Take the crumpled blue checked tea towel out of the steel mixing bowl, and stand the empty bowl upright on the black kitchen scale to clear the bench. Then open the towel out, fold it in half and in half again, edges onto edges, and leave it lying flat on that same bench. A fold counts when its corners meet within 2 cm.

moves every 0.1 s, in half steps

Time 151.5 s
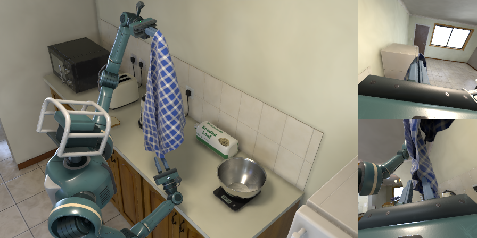C535 R481760546462436566587500550024e451800455 L482614561565504424424509436002e421681593

R511482488
R513474482
R514474481
R513476482
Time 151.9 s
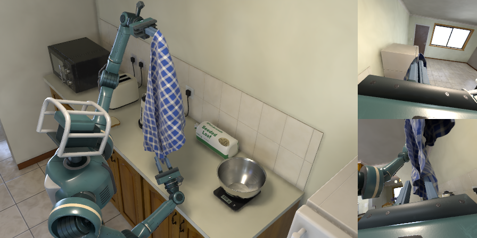C535 R483756542462436566587500550034e452800453 L482614561565504424424509436002e421681593

R510480485
R505488491
R503496497
hold
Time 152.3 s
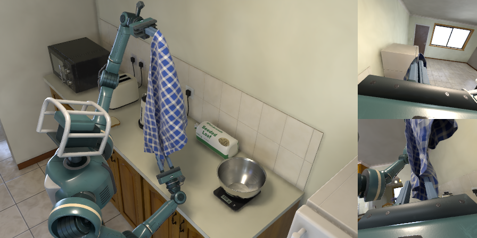C535 R485753540462436566587500550034e453800452 L482614561565504424424509436002e421681593

hold
hold
hold
hold
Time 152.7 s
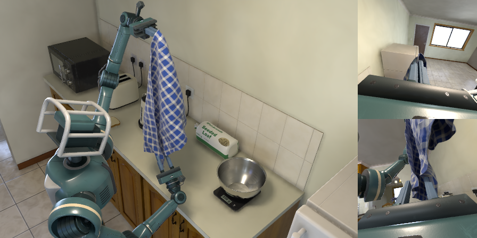C535 R485753540462436566587500550034e453800452 L482614561565504424424509436002e421681593

hold
hold
hold
hold
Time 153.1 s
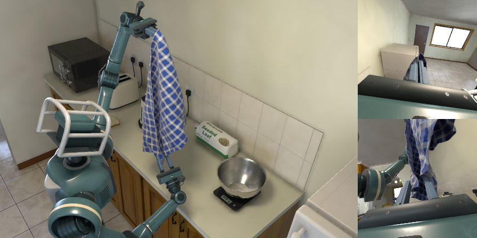C535 R485753540462436566587500550034e453800452 L482614561565504424424509436002e421681593

hold
hold
R501504496
R502510491
R502512489
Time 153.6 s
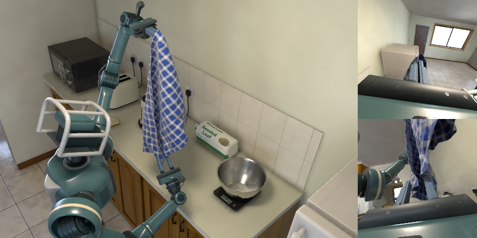C535 R485754540462436566587500550034e453800451 L482614561565504424424509436002e421681593

R501510490
hold
R501502499
hold
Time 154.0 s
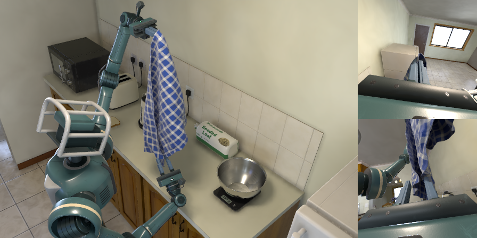C535 R485755538462436566587500550034e453801450 L482614561565504424424509436002e421681593

hold
hold
hold
hold
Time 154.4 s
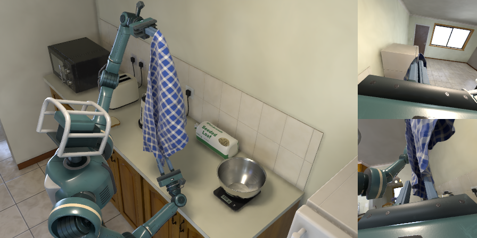C535 R485755538462436566587500550034e453800450 L482614561565504424424509436002e421681593

hold
hold
hold
hold
hold
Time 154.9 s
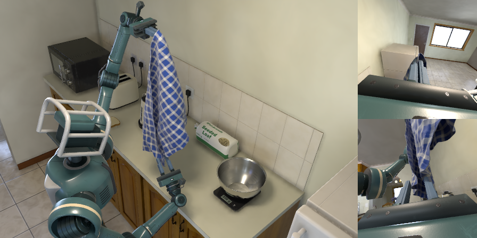C535 R485755538462436566587500550034e453800450 L482614561565504424424509436002e421681593

R498510493
R498520487
R492524488
R484520494
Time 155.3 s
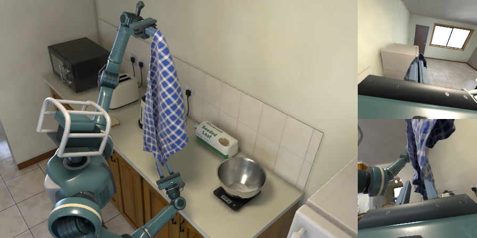C535 R484759536462436566587500550034e451802449 L482614561565504424424509436002e421681593

R476514500e489510485
R476510503e495508485
R485506502
hold
